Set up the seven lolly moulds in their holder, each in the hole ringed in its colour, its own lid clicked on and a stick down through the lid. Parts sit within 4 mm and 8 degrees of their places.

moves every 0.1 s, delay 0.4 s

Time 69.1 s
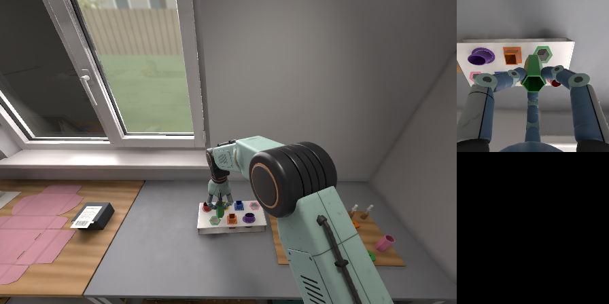C536 R492652369499600499412500547027t500480646i519511646m481511647e524549302

hold
hold
R501502500500499499500
R502505500
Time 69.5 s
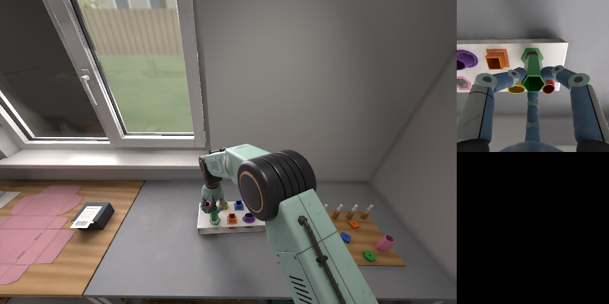C536 R484660370499600499411499547027t500480646i519511646m481511647e520554304

R501506500
R501506500
R500507500
R500509500
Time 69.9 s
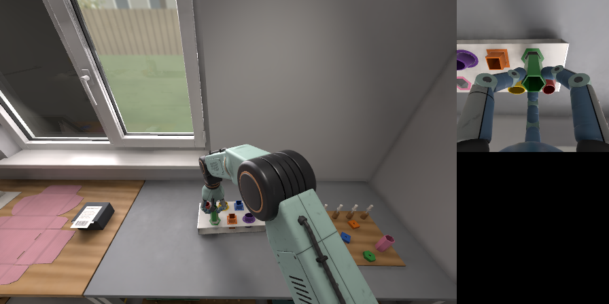C536 R485661370499600500411500546027t500480646i519511646m481511647e520554304

R500512500
R500515500
R500518500i490493495m511494495
R500519500
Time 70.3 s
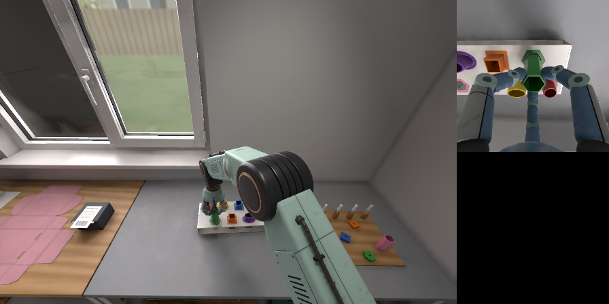C536 R485664370499600499411500546027t500480646i519511646m481511647e520556305

R500518500
R500517500
R500512501
R501508500
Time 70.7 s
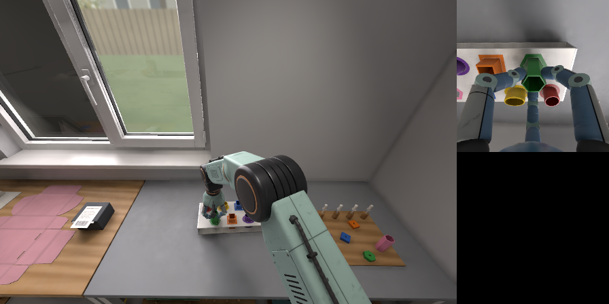C536 R485670370499600499411500546027t500480646i519511646m481511646e519559306

Rt500507497i491495496m509495496
R500502500t500506497i492496497m507496497
Rt500507497i491495496m508495496
Ri490494496m509494496
